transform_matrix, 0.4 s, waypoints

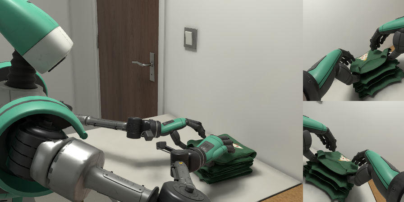R 634 -56 87, 66 32 -68, 69 10 71, 47, tips 16 17 123, 21 80 125, 4 79 125, -13 80 121, -28 81 110. L 629 58 87, 66 -31 -69, -70 10 -71, 48, tips 16 -17 123, 21 -80 125, 4 -80 125, -13 -79 122, -27 -82 110. Base. Camera -19 -867 593, 43 85 -30, 89 -45 1
right matrix: -0.296 0.693 0.657 0.634 0.943 0.103 0.316 -0.056 0.152 0.714 -0.684 0.087; gripper: 0.047; thumb: 0.016 0.017 0.123; index: 0.021 0.080 0.125; middle: 0.004 0.079 0.125; ring: -0.013 0.080 0.121; little: -0.028 0.081 0.110
left matrix: -0.287 -0.699 0.655 0.629 -0.946 0.097 -0.311 0.058 0.153 -0.709 -0.689 0.087; gripper: 0.048; thumb: 0.016 -0.017 0.123; index: 0.021 -0.080 0.125; middle: 0.004 -0.080 0.125; ring: -0.013 -0.079 0.122; little: -0.027 -0.082 0.110
base: 0.000 0.000 0.000

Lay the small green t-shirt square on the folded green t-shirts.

right matrix: -0.295 0.696 0.655 0.634 0.943 0.104 0.315 -0.057 0.151 0.711 -0.687 0.085; gripper: 0.063; thumb: 0.014 0.002 0.123; middle: 0.004 0.080 0.125; little: -0.028 0.082 0.110
left matrix: -0.286 -0.702 0.652 0.629 -0.946 0.098 -0.309 0.058 0.153 -0.706 -0.692 0.084; gripper: 0.062; thumb: 0.014 -0.002 0.123; index: 0.021 -0.079 0.125; middle: 0.004 -0.080 0.126
